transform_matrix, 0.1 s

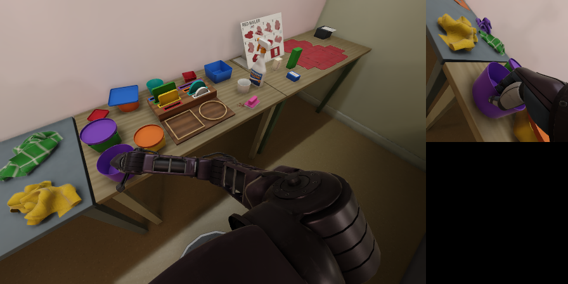R 539 76 68, 18 9 -98, 87 45 21, 0, tips 15 32 104, 18 44 106, 4 41 103, -11 39 102, -23 41 91. Base. Head -36 53. Camera 111 -45 628, 48 -35 -80, -59 -81 0
matrix: -0.457 0.871 0.184 0.539 0.890 0.447 0.093 0.076 -0.001 0.206 -0.979 0.068; gripper: 0.000; thumb: 0.015 0.032 0.104; index: 0.018 0.044 0.106; middle: 0.004 0.041 0.103; ring: -0.011 0.039 0.102; little: -0.023 0.041 0.091
base: 0.000 0.000 0.000
head: -0.627 0.928

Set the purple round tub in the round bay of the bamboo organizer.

matrix: -0.526 0.828 0.196 0.533 0.851 0.514 0.109 0.071 -0.011 0.224 -0.974 0.098; thumb: 0.014 0.053 0.095; index: 0.016 0.029 0.099; middle: 0.003 0.040 0.102; ring: -0.010 0.037 0.101; little: -0.023 0.041 0.092
